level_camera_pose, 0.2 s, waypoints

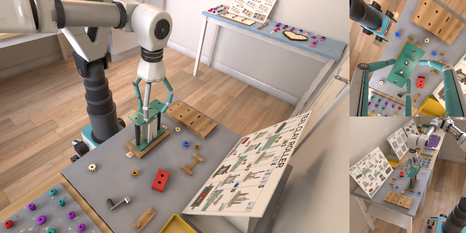R -37 472 506, 0 100 -1, 77 0 -64, 72, tips 0 -46 200, 34 22 200, -35 22 199. Base. Camera 637, 7 69 72, 100 -10 0
R491618376500600499577500436072t500500500i500500500m500500500 B500500500

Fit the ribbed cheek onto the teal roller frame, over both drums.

R491619376500600499577500436068t500505500i501498500m499498500
